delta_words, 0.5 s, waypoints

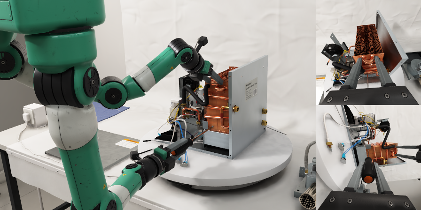R 50 511 1136, 62 0 78, 17 -98 -14, 32. L 176 328 1270, 50 57 65, 79 0 -61, 39. Base. Camera 689, -2 30 95, 100 6 0

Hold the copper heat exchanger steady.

R right 17 up 1 away 27 tipaway 7 tipleft 9 close 3 L right 1 down 1 away 3 tipaway 0 close 8 B500500500
